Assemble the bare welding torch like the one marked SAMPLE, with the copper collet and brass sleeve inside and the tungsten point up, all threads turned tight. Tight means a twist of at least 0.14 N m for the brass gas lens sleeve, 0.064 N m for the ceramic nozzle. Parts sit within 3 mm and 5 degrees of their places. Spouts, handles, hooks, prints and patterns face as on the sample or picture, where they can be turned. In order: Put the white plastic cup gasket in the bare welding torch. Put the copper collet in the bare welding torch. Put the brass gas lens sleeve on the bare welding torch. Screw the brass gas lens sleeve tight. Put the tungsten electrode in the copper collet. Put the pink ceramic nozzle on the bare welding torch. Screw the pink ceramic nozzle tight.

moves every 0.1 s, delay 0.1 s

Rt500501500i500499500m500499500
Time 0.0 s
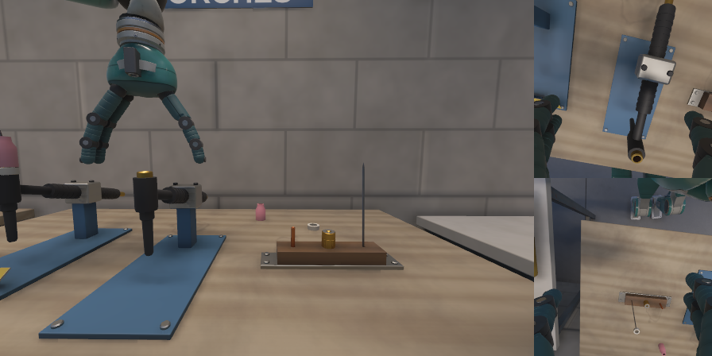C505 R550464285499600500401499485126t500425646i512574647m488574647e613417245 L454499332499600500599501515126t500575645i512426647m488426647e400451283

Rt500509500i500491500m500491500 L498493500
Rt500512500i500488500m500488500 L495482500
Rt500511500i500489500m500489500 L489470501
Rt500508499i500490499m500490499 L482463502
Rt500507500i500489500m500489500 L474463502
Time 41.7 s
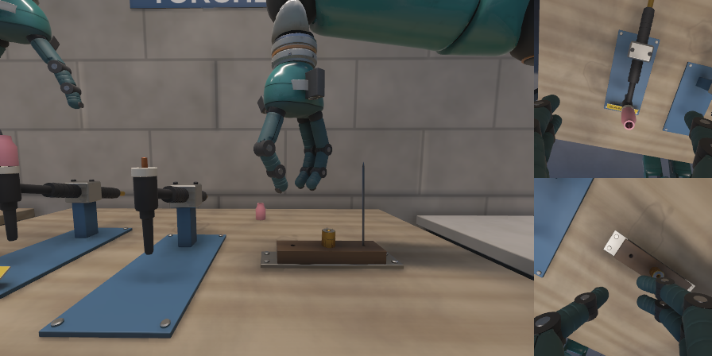C505 R513511325500600500569500572029t500476646i512522647m488522647e585464310 L403477337500600500599500515126t500575645i512426647m488426647e387443269

R538525509499464500500
R529522507499477500500
R517517504500490500500
R508509502500497500500
R502503501500499500500
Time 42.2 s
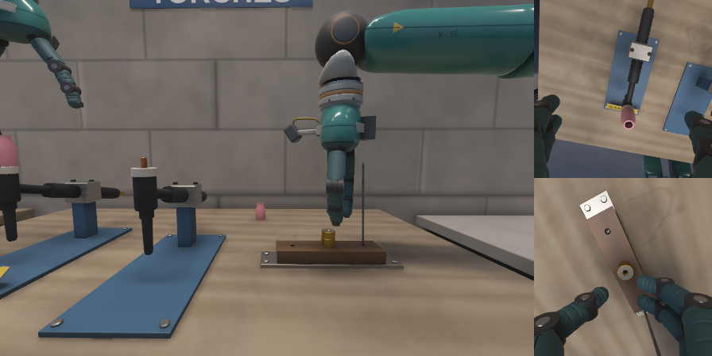C505 R527521328500600500538500592029t500476646i512522647m488522647e597469305 L403477337500600500599500515126t500575645i512426647m488426647e387443269

hold
hold
R494507503
R489515505t500504499i500497499m500497499
R490518504t500502500i500498500m500498500
R495516502t500504499i500497499m500497499
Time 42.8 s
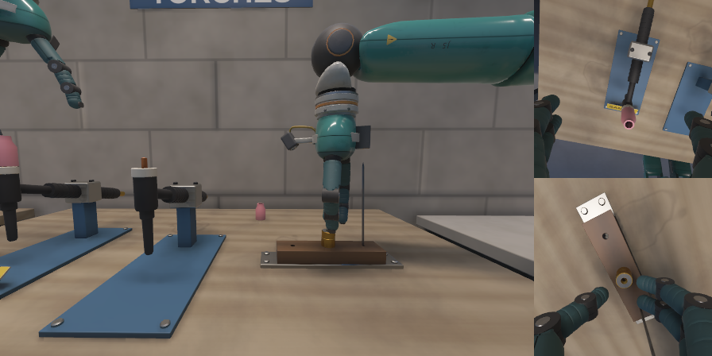C505 R524525329500600500538500592027t500478645i512521646m488521646e594472307 L403477337500600500599500515126t500575645i512426647m488426647e387443269

R498510500t500502500i500498500m500498500
R500503500t500504500i500496500m500496500
Ri500497501
Rt500504501i500496501m500496501
Rt500504500i500496500m500496500
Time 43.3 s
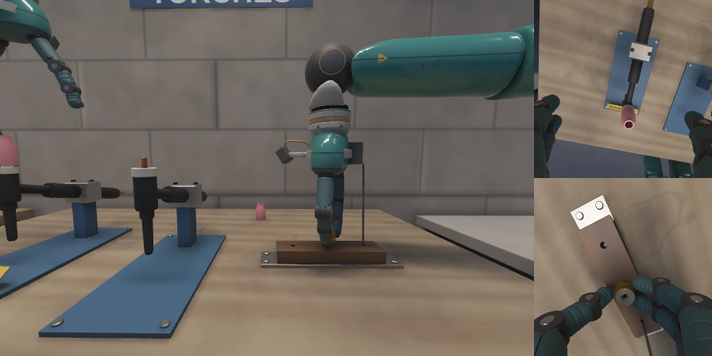C505 R523528330500600500538500592018t500482645i512518646m488517646e594473307 L403477337500600500599500515126t500575645i512426647m488426647e387443269

Rt500504500i500495500m500495500
Ri500495500m500499500
Rt500501500i500498500
Rt500505498i500497498m500496498
Rt500509496i500495497m500492497
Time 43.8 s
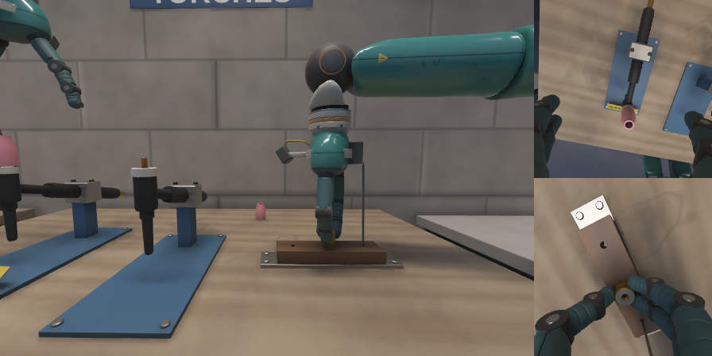C505 R523528330500600500538500592013t500484646i512513647m488516647e594473307 L403477337500600500599500515126t500575645i512426647m488426647e387443269

hold
hold
R498488500i500496499
R494476499500499500500
R480469495500490500500
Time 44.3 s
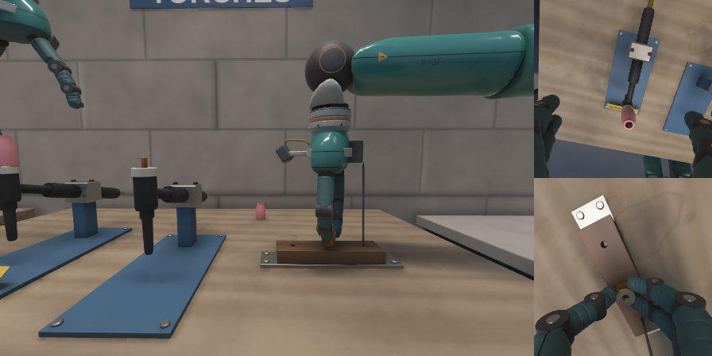C505 R522525330500600500538500592010t500486645i512512646m488515646e593471307 L403477337500600500599500515126t500575645i512426647m488426647e387443269

R466467490500480499500i500495498m500492497
R456466488500469499500t500509497i500494498m500491497
R451466488500461500500t500510496m500490496e454476511
R450468487499456500500t500511496i500493498e453471507
R450469487499455500500e454469502
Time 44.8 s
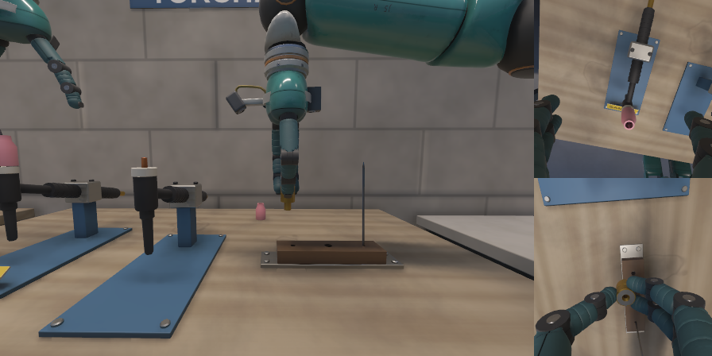C505 R501506324500600500486500599010t500486645i512512646m488515646e571460313 L403477337500600500599501515126t500575645i512426647m488426647e387443269

R449471487500455500500e450473499
R448472487500456500500e449479496
R450476486499462500500e450478492
R454478487500470500500e455478488
R465487491500481500500e464489490
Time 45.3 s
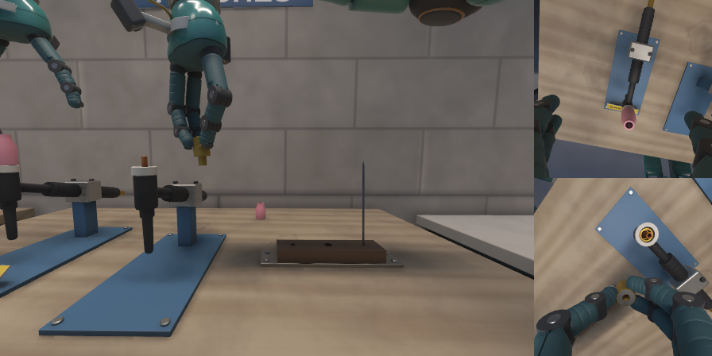C505 R473492317501600500420501561009t500487645i512512646m488515646e544447310 L403477337500600500599500515126t500575645i512426647m488426647e387443268

R476498494500492500500e476499494
R488501498500498501500t500508497i500495498m500491497e489499497
Rt500506497i500496498m500492497e499498499
hold
Rt500507497
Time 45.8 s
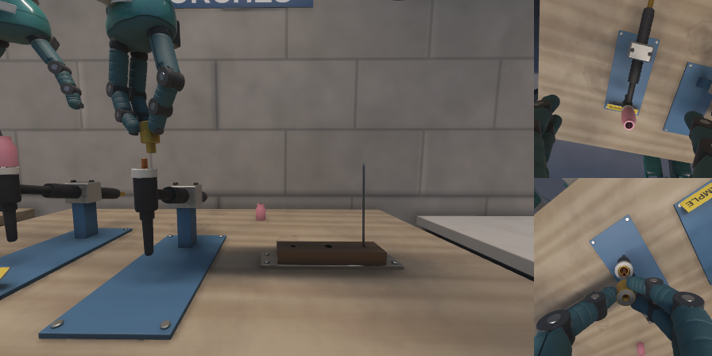C505 R464490315500600500414500550010t500486645i512512646m488514646e537446308 L403477337500600500599500515126t500575645i512426647m488426647e387443269

R500500499m500493498
R498503496501500501500
R497505494502500502500
R498506495
R499507498
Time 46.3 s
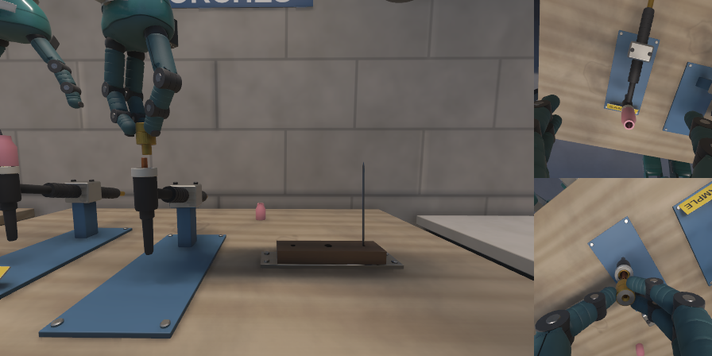C505 R464491314499600502414498550010t500486645i512512646m488514647e538446309 L403477337500600500599500515126t500575645i512426647m488426647e387443269

R500508500
R500508500
R500507500
R500507500
R500507500
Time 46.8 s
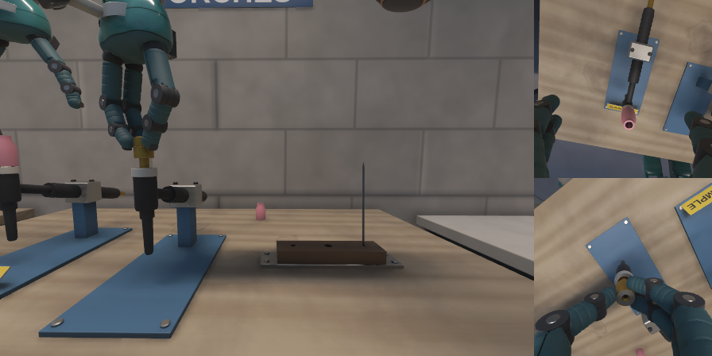C505 R464495313498600502414498550010t500486645i512512646m488514647e538449309 L403477337500600500599500515126t500575645i512426647m488426647e387443269

R500506500
hold
R500502500t500508497m500492497
Rt500509497m500491497
Rt500510496i500495498m500490496
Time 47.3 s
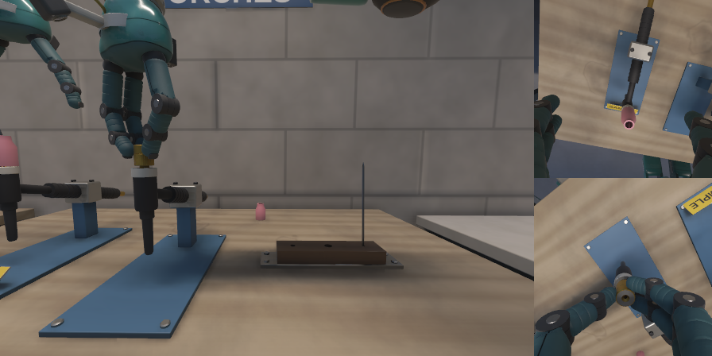C505 R463497313498600502414497550010t500486645i512512646m488514646e538450310 L403477337500600500599500515126t500575645i512426647m488426647e387443269

Rt500511496
hold
R500502500500502500500t500512495i500494498m500490496
R500501500500514501500i500493498m500489496
R499501500500529501500t500513495
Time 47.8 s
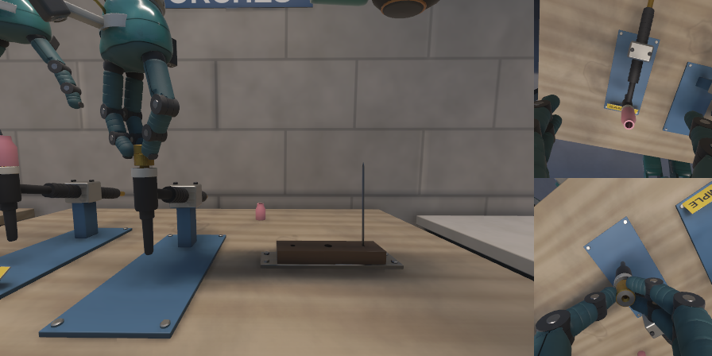C505 R463497313498600502416497554009t500486645i512511645m488514646e538450310 L403477337500600500599500515126t500575645i512426647m488426647e387443269

R499502500499544501500
R499502500499554501500
R499501500499558501500e500491497
R499502500499559501500
R499502500499559502500
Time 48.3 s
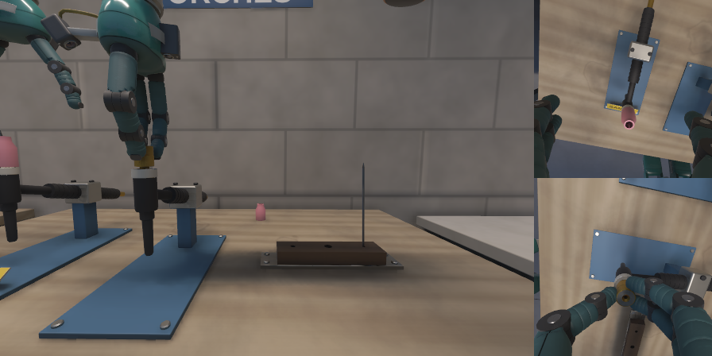C505 R463498313498600502501498600009t500487645i512511646m488514646e538447308 L403477337500600500599500515126t500575645i512426647m488426647e387444269

R499502500500559502500t500510496i500494498
R499501500499559501500t500512495i500493497m500488495
R499501500499558501500e499491496
R499502500499558501500
R500501500499559502500
